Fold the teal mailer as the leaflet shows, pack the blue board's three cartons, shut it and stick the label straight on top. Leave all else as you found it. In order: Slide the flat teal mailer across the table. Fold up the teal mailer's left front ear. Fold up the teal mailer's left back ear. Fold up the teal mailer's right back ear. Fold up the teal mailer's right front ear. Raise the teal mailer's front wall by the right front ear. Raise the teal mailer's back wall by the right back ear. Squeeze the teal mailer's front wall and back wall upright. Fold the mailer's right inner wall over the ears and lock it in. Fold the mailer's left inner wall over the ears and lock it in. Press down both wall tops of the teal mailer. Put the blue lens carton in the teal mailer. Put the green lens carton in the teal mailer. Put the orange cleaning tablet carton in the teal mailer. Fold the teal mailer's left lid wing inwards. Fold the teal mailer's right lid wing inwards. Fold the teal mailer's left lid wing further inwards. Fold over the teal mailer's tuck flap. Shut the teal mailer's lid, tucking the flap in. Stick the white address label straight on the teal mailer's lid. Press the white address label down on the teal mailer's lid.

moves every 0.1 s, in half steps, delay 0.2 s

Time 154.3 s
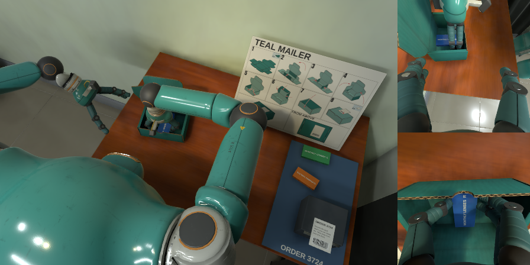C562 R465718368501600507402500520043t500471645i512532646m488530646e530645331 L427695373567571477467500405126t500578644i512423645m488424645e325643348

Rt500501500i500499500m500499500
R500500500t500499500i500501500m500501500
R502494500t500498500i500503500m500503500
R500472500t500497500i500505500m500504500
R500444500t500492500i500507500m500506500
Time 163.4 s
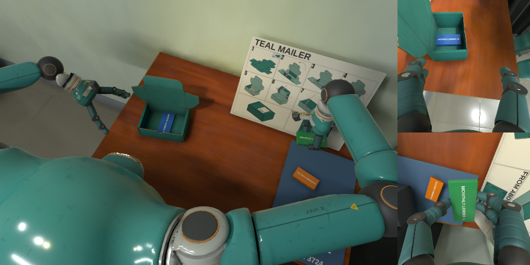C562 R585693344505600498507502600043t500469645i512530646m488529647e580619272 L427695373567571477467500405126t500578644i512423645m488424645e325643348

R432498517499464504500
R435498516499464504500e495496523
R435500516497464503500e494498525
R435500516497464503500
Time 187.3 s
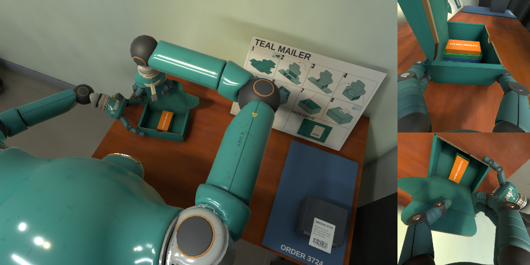C562 R467677377486598515404491473044t500468646i512529646m488531647e543626328 L449716378589542481479501402111t500565646i512437647m488437647e340675344

R588502494494490527500
R570510524501484523500e541522456
R546524548508482518500
R522544538506492512500
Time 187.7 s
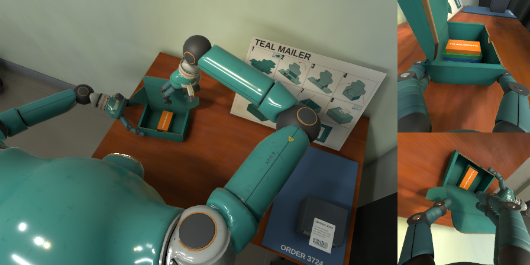C562 R486677375466594509410470467045t500468646i512530646m488531647e558631315 L449716378589542481479501402111t500565646i512437647m488437647e340675344

R503560513499506506500
R495540497493520504500
R492514490487530505500
R493498488486534507500
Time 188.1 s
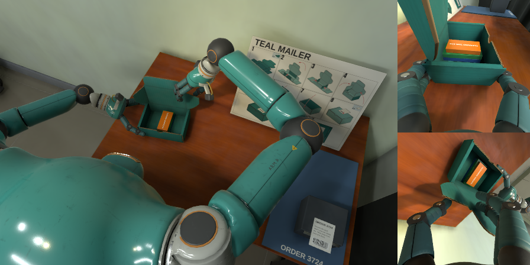C562 R490686381458590509414464465045t500468646i512530646m488531647e557638314 L449716378589542481479501402111t500565646i512437647m488437647e340675344

R491498488486536509500
R489500485487536511500
R487498487491536512500e516502483
R485498486493534515500t500502499i500501500e517502481
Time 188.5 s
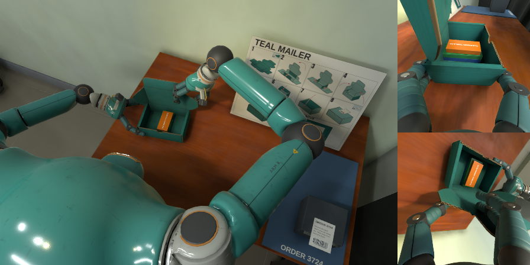C562 R488686378456589511410456491046t500467646i512530646m488531647e559639312 L449716378589542481478501402111t500565646i512438647m488437647e340675344

R482498488492534517500m500500499
R481496492494530517500t500503499
R481496496494524515500t500503500
R469494503493518511500t500503500
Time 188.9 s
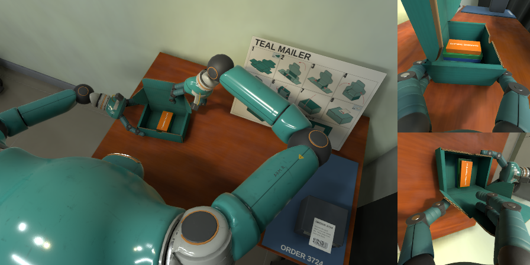C562 R485685376450585518417447516046t500467645i512530646m488530646e563640308 L449716378589542480478501402111t500565646i512438647m488437647e340675344

R466494506492518508500i500498500m500499500
R501490496488522507500t500505499i500496500m500496500
R545486484484526509500
R564486482479530510500t500500501i500501500m500502500
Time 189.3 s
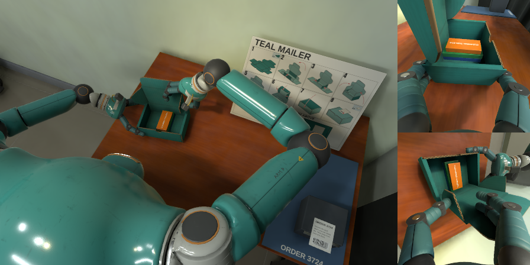C562 R479684376446582521424443531045t500468645i512530646m488530646e562641308 L449716378589542481478501402111t500565646i512438647m488437647e340675344

R558490489479532510500t500498501m500503501
R540498497482526506500t500497501
Rt500499500
hold
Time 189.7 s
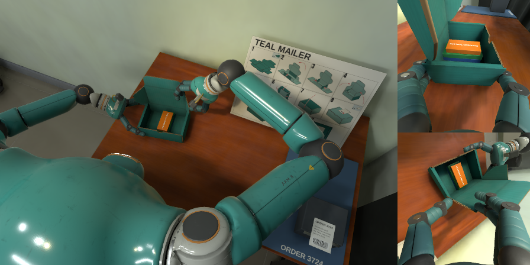C562 R491681373446581521437444554043t500469646i512529646m488529646e568639301 L449716378589542481478501402111t500565646i512438647m488437647e340675344

R500500500500500500500
hold
L500500500500500500500
hold
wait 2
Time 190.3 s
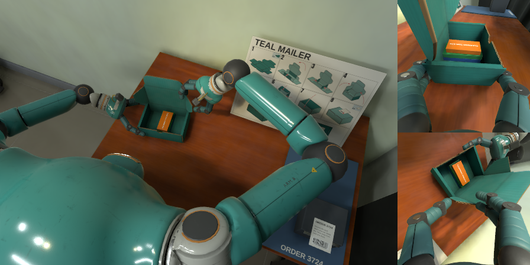C562 R492682373446582521439445558045t500468646i512530646m488530647e568639300 L449716378589542481478501402111t500565646i512438647m488437647e340675344

hold
R496502501502496499500 L500504500
L500508502498498501500
R508502502493508503500
R522502503484522507500
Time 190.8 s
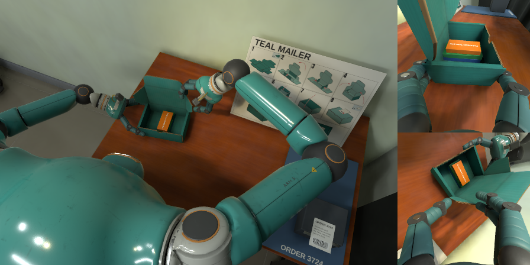C562 R492682373446582521438445556045t500468646i512530646m488530647e568639301 L449716378589542481479501402111t500565646i512438647m488437647e340675344

R522506509478528507500
R513512515475528509500
R508514520473528508500
R506512520474528506500
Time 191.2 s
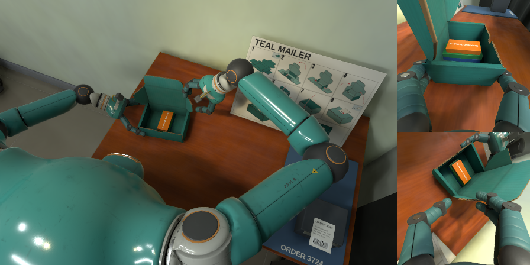C562 R495682374446582519450451571045t500468646i512530646m488530647e568639301 L449716378589542481479501402111t500565646i512438647m488437647e340675344

R506512518474528506500
R506516518476528507500
R506522518476530507500i500501501
R504520517476530507500
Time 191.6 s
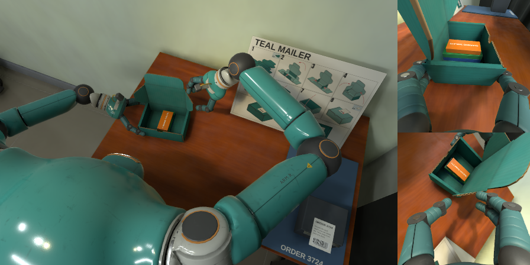C562 R497684378445582515469463588045t500468646i512530646m488530647e565640305 L449716379589542482479501402111t500565646i512438647m488437647e340675344

R503516515476530505500
R503516515478532505500
R503516515478532505500e494496509
R503516513478532505500
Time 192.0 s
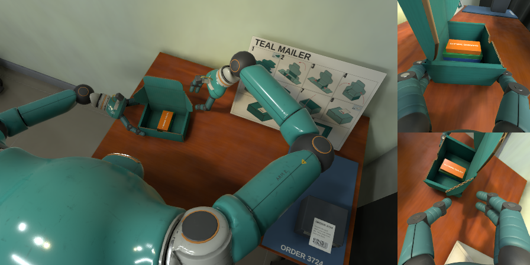C562 R497689382444582512491480598045t500468646i512531647m488530647e563641307 L449716379589542482479501402111t500565646i512438647m488437647e340675344

R503514515481530504500
R503516513483526504500
R502508509489516502500
hold
